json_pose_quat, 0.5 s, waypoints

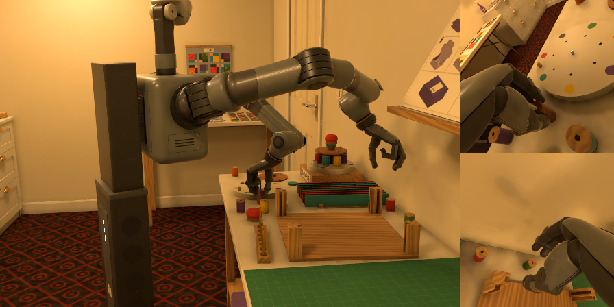R 658 -295 183, 0 0 -100, 70 -71 0, 44, tips 16 17 124, 26 77 125, 6 77 125, -13 40 67. L 395 37 48, 0 0 -100, 49 -87 0, 20, tips 17 -28 124, 25 -64 126, 6 -64 125, -13 -41 67. Base. Camera -426 -1402 560, 43 88 -22, 90 -44 -2
{"right": {"position": [0.658, -0.295, 0.183], "rotation": [0.001, 0.925, 0.380, -0.002], "gripper": 0.044, "thumb": [0.016, 0.017, 0.124], "index": [0.026, 0.077, 0.125], "middle": [0.006, 0.077, 0.125], "ring": [-0.013, 0.040, 0.067]}, "left": {"position": [0.395, 0.037, 0.048], "rotation": [0.002, -0.967, -0.256, -0.001], "gripper": 0.020, "thumb": [0.017, -0.028, 0.124], "index": [0.025, -0.064, 0.126], "middle": [0.006, -0.064, 0.125], "ring": [-0.013, -0.041, 0.067]}, "base": [0.000, 0.000, 0.000]}

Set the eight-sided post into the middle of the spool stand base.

{"right": {"thumb": [0.017, 0.016, 0.124], "index": [0.027, 0.077, 0.125], "middle": [0.006, 0.078, 0.125], "ring": [-0.013, 0.040, 0.066]}, "left": {"position": [0.402, 0.050, 0.085], "rotation": [0.002, -0.956, -0.294, -0.001], "gripper": 0.002, "thumb": [0.019, -0.052, 0.115], "index": [0.024, -0.048, 0.120], "middle": [0.006, -0.052, 0.120], "ring": [-0.013, -0.041, 0.061]}}
